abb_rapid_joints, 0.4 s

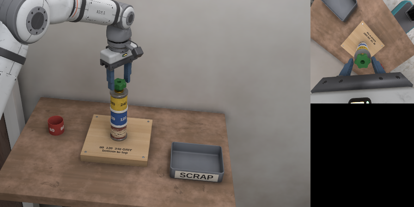R joints 26 33 81 0 65 -76, 602 -267 1031, 1 0 -100, -76 65 -1, 55. Torso joints 489. Camera -427 -406 1695, 81 2 -58, 6 -100 6
MoveAbsJ [26.3,33.0,81.5,0.0,65.0,-75.5], vmax, fine, tool0;
g_MoveTo 55.2;
Set_torso [488.9];

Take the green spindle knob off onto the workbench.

MoveAbsJ [26.3,33.0,81.4,0.2,65.2,-20.5], vmax, fine, tool0;
g_MoveTo 55.6;
